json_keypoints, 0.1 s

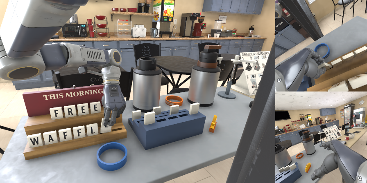R 298 -304 1049, 52 62 -58, 85 -45 28, 96, tips 15 -12 123, 21 106 124, 4 106 125, -13 107 122, -28 104 102. L 349 293 835, 4 19 -98, 83 54 14, 8, tips 16 -34 124, 24 -56 126, 6 -58 125, -10 -43 56, -22 -41 51. Base. Camera -141 107 1173, 91 14 -39, 16 -99 2
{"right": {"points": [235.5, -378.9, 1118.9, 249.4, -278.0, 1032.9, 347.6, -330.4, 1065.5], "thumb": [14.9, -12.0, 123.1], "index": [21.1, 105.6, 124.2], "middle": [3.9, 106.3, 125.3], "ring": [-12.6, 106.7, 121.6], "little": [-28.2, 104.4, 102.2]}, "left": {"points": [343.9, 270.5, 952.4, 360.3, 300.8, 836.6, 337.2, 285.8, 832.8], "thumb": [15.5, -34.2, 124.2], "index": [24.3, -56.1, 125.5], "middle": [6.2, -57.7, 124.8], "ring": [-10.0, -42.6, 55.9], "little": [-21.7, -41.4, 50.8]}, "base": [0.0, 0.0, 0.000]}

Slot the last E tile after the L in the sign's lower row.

{"right": {"points": [235.5, -379.1, 1118.8, 249.4, -278.2, 1032.8, 347.6, -330.6, 1065.5]}, "left": {"points": [342.7, 272.7, 950.2, 357.3, 298.2, 833.4, 340.7, 287.4, 830.7], "thumb": [17.8, -44.5, 121.1], "index": [22.1, -48.8, 122.9], "middle": [5.4, -52.5, 122.1], "ring": [-10.1, -42.9, 55.7], "little": [-21.3, -41.4, 50.8]}, "base": [0.1, 0.0, 0.000]}
